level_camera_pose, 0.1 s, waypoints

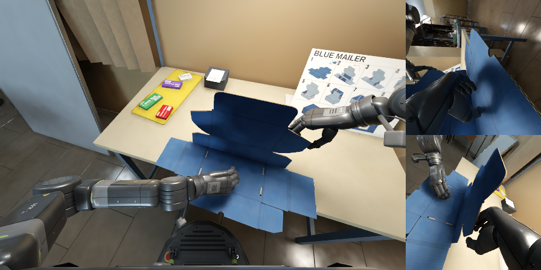R 299 379 257, 4 100 -4, -83 6 55, 24, tips 15 29 124, 21 69 125, 4 67 125, -12 66 122, -28 68 109. L 71 538 217, 25 68 69, -96 9 25, 40, tips 14 -19 124, 21 -74 125, 4 -74 125, -12 -75 122, -27 -77 109. Base. Head 0 49. Camera 1336, 0 80 60, 100 0 0
R575595314504600496417506555024t500500500i500500500m500500500r500500500l500500500 L518635304525568569404509525040t500500500i500500500m500500500r500500500l500500500 B500500500 E500500

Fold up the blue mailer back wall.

R571600312502600499409502540000t503527490i500482495m500492497r500495500l500495500 L518636304524571567403510524039t513498500i501499500r500499500 B500499500 E499500
